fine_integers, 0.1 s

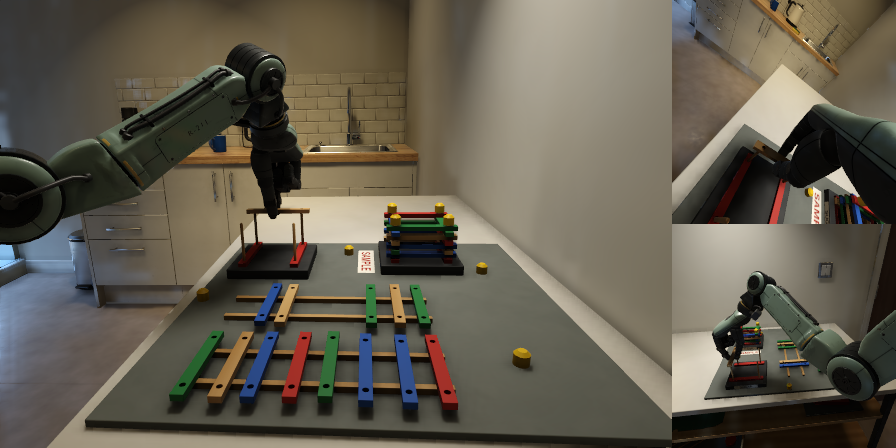R 506 408 109, 1 0 -100, 13 99 0, 0, tips 20 43 149, 21 71 150, 8 54 75, -14 51 67. Base. Camera 605 -366 284, 2 96 -26, 100 -3 -2
50568,40802,10862,2110,31216,-31,15,1993,4304,14856,2129,7069,15035,814,5389,7537,-1381,5133,6745,0,0,0

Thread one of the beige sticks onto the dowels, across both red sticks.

50489,40757,10149,2109,31215,-33,34,2216,5598,14455,2317,5850,14640,811,5387,7522,-1376,5050,6797,-16,0,3
